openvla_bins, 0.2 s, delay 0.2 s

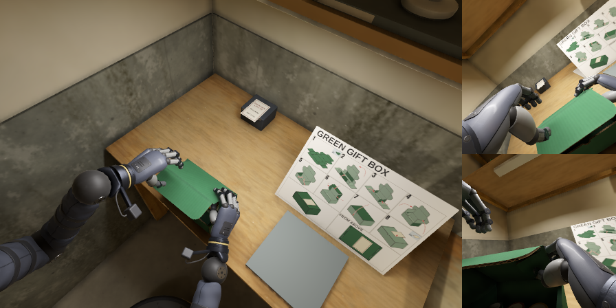R -50 128 803, -31 -60 74, 63 -71 -31, 3, tips 14 42 123, 21 58 125, 4 62 124, -12 65 121, -27 65 109. L -172 57 722, 23 29 93, -65 76 -8, 53, tips 15 -13 124, 21 -81 125, 4 -81 125, -13 -82 122, -27 -83 109. Base. Camera 1714, 3 -56 -83

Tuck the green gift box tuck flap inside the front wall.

128 128 128 128 128 128 0 128 128 128 128 128 128 128 128 128 128 128 128 128 128 128 132 131 128 128 128 128 142 128 128 128 128 128 128 128 128 128 128 128 128 128 128 128 128 128 128
